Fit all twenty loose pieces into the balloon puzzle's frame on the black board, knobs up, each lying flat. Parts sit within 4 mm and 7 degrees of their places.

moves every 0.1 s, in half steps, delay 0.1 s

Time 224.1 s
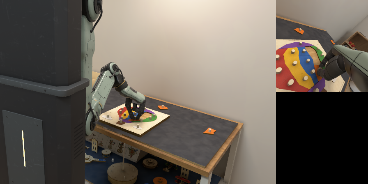C519 R508634550503600500600497501000t520542649i522569651m508553578r487551569e457605466

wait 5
Rt500503499i500497499
Rt500499500i500499500
Ri500501500
hold
Rt500499500i500502500
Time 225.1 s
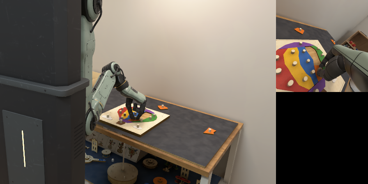C519 R508634550502600500600498501002t520541649i522570651m508553578r487551569e457605466

hold
Rt500494500i499505500m500500501r500500501
Rt500493500i499506500m500500502r500498505
Rt500493500i499505500m500497505r500498507
Rm499499508r500498508
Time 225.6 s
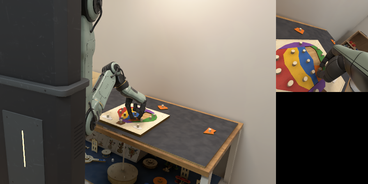C519 R508634550503600500600497501009t520536648i521575650m509552580r487549573e457605466

R500496500t500496501r500499506
R500490500t499497501m500501505
R500480500t499500500r500500502
R503470501t500504500m500500503
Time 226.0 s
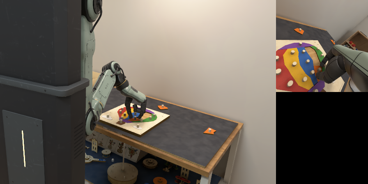C519 R508631550503600500600497501013t519532649i521576651m508552587r487548579e457605467

R512466500500502500500m500501502
R526466496500506500500
R550474491501514502500
R580486485501522502500
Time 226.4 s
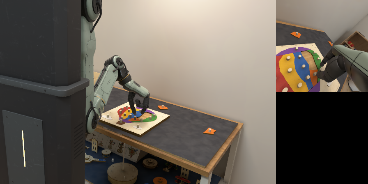C519 R514624549502600501600498495009t520536649i521576651m508553589r487548580e459604471

R602494483500526500500
R615498482500530500500
R622500478500534500500
R625500479499534498500
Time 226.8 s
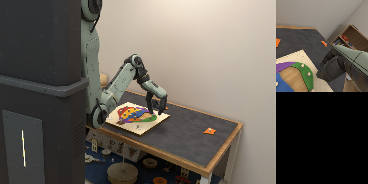C519 R539624545500600501596500473009t520536649i521576651m508553589r487548580e468602482

R625500479499534498500
R625500479499534498500
R625500479499532498500
R625500479499532498500
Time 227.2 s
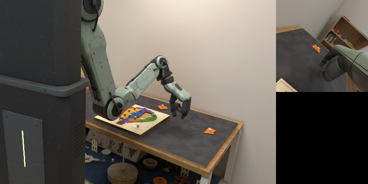C519 R566624541499600500587501450009t520536649i521576651m508553589r487548580e484596493

R620504479501532497500
R613508479501532497500
R599512483499528498500
R577514489499520498500
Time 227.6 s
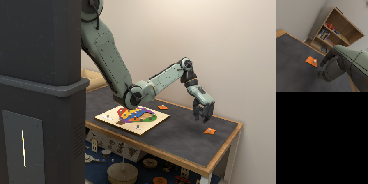C519 R591626537499600500572501431009t520536649i521576651m508553589r487548580e502586501

R550514494501512497500
R526510496501506497500
R509506499
R500502500501502497500
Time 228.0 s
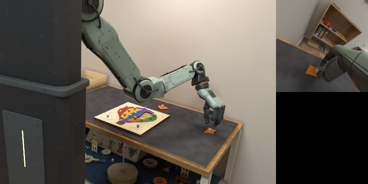C519 R598628536499600500568500427009t520536649i521576651m508553589r487548580e508582503

hold
hold
hold
hold
R500510500
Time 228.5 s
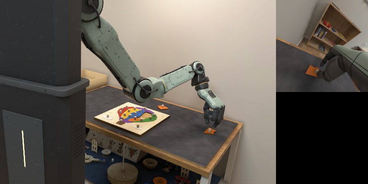C519 R598628536500600500568500426009t520536649i521576651m508553589r487548580e507582502

R500522500
R500528500
R500526500
R498522501
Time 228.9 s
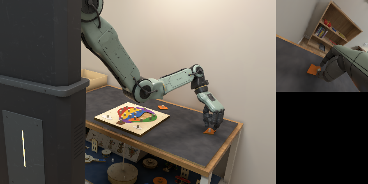C519 R598634536500600500568500426009t520536649i521576651m508553589r487548580e507582502

R500516500
hold
R500502500
Rt500502500i500497500
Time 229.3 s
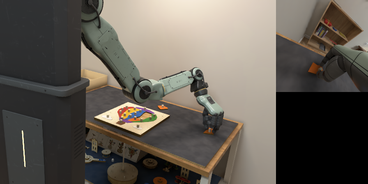C519 R598636536500600500568500426009t520536649i521576651m508553589r487548580e507582502

Rt500505500i501494500
Rt500505500i501494500
Rt499501499i500497499
Rt500505498i501494498m500500499r500500499
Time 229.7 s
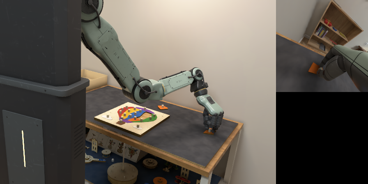C519 R598636536500600500568500426002t520541649i522571650m508553589r487548580e507582502

Rt500507498i501492498m500499496r500500496
R500498500
R500492500t500505499i500495499m500500496r500500496
R500484500m500500496r500500497
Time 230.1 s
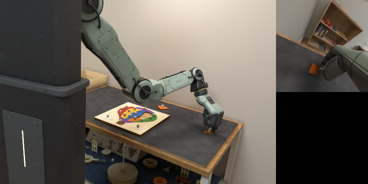C519 R598635536500600500568500426000t519542648i522568650m508552585r487548576e507582502

R500474500t501505499i501495498m500500496r500500497
R500466500m500500496r500501497
R500472500m500500497r500501497
R500482500m500501497
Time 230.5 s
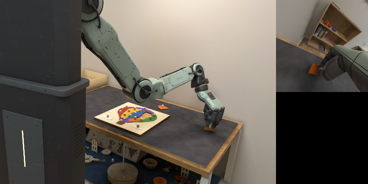C519 R598629536500600500568500426000t519542648i522568650m508553581r487549572e507582502

R500492500t501506499r500501498
Rm500501498
hold
hold
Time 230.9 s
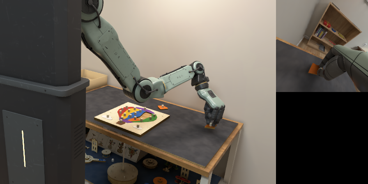C519 R598628536500600500568500426000t519542649i522569650m508554578r487550570e507582502

R496496500500496500500
R492492502500490500500
R481488507500480500500
R468486510500468500500
